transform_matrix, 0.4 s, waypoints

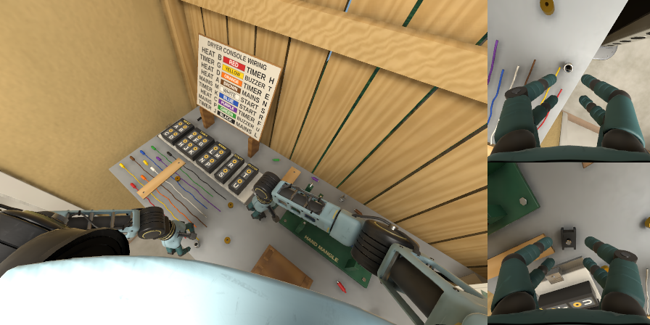R 381 6 881, 0 -1 -100, -65 76 0, 45, tips 19 -31 131, 19 31 131, -19 31 131, -19 -31 131. L 194 259 890, 1 -17 -98, -100 -5 0, 34, tips 19 25 131, 19 -25 131, -19 -25 131, -19 25 131. Base. Camera 119 19 1617, 53 13 -84, 24 -97 0
right matrix: -0.760 -0.650 -0.001 0.381 -0.650 0.760 -0.006 0.006 0.005 -0.004 -1.000 0.881; gripper: 0.045; thumb: 0.019 -0.031 0.131; index: 0.019 0.031 0.131; middle: -0.019 0.031 0.131; ring: -0.019 -0.031 0.131
left matrix: 0.052 -0.999 0.012 0.194 -0.984 -0.053 -0.173 0.259 0.173 -0.003 -0.985 0.890; gripper: 0.034; thumb: 0.019 0.025 0.131; index: 0.019 -0.025 0.131; middle: -0.019 -0.025 0.131; ring: -0.019 0.025 0.131
base: 0.000 0.000 0.000

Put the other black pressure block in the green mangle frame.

right matrix: -0.747 -0.665 0.001 0.384 -0.665 0.747 -0.002 0.008 0.001 -0.002 -1.000 0.852; thumb: 0.019 -0.032 0.131; ring: -0.019 -0.031 0.130
left matrix: 0.079 -0.997 0.015 0.192 -0.982 -0.081 -0.172 0.260 0.172 -0.001 -0.985 0.887; thumb: 0.018 0.026 0.131
